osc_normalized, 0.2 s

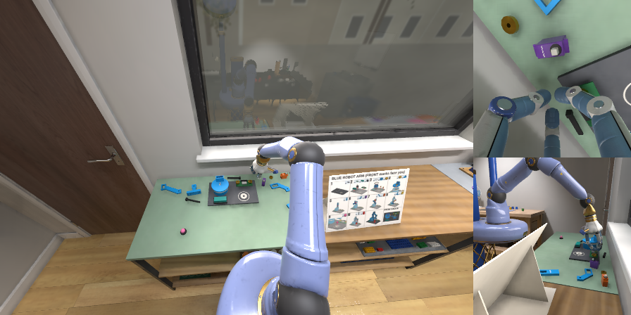R 677 -38 895, 29 0 -96, -44 89 -13, 14, tips 0 -10 147, 12 5 148, -19 11 150. Base. Camera 24 146 1622, 75 -6 -66, -8 -100 0

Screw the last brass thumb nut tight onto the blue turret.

[0.000, 0.000, 0.000, 0.000, 0.000, 0.000, 0.79, 0.000, 0.000, 0.000, 0.000, 0.000, 0.000, 0.000, 0.000, 0.000, 0.000, 0.000, 0.000]
